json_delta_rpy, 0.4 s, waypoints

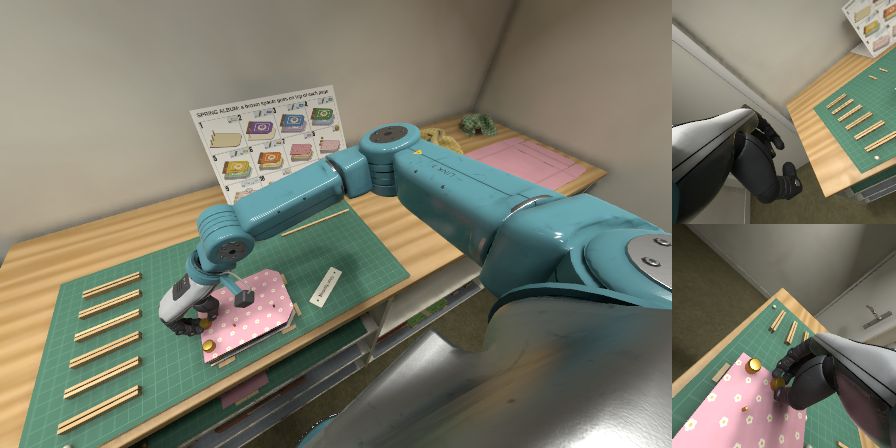R 431 48 55, 0 -1 -100, 24 97 0, 9, tips 8 36 123, 25 58 125, 6 60 125. L 361 417 355, 0 0 -100, -100 0 0, 13, tips 17 -27 107, 17 -67 108, 6 -44 74. Base. Head -37 47. Camera 140 -48 518, 55 -41 -73, -60 -80 0

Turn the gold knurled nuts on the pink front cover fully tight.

{"right": {"position": {"x": 1.1, "y": 1.1, "z": -1.5}, "rotation": {"roll": 0.2, "pitch": -0.1, "yaw": -31.0}, "grip": 0.00, "thumb": {"thumb_x": 14.5, "thumb_y": 23.0, "thumb_z": -9.0}, "index": {"index_x": -3.3, "index_y": -9.8, "index_z": -4.2}, "middle": {"middle_x": -0.8, "middle_y": -12.8, "middle_z": -6.0}}, "left": {"position": {"x": 0.6, "y": 0.1, "z": -0.1}, "thumb": {"thumb_x": -0.1, "thumb_y": -0.1, "thumb_z": 0.0}, "index": {"index_x": 0.9, "index_y": 0.3, "index_z": 0.0}, "middle": {"middle_x": 0.0, "middle_y": -0.1, "middle_z": 0.2}}}
